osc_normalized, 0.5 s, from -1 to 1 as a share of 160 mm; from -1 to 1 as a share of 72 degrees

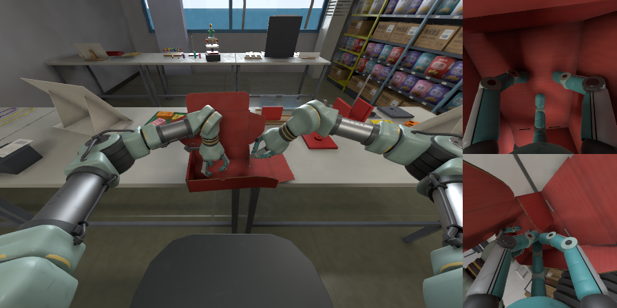R 549 -94 95, 23 53 -82, -86 -27 -42, 0, tips 0 -9 146, 3 4 144, -10 0 147. L 547 74 15, 2 0 -100, 87 49 2, 43, tips 0 32 145, 25 -13 144, -25 -14 144. Base. Head 0 42. Camera 106 -1 506, 74 0 -68, 0 -100 0

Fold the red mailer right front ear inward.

[-0.512, -0.325, 0.031, 0.130, 0.050, 0.129, 1.00, 0.000, 0.000, 0.000, 0.000, 0.000, 0.000, 0.000, 0.000, 0.000, 0.000, 0.000, 0.000, 0.000, 0.000, 0.000, 0.25, 0.000, 0.000, 0.000, 0.000, 0.000, 0.000, 0.000, 0.000, 0.000, 0.000, 0.000, 0.000, 0.000, 0.000]
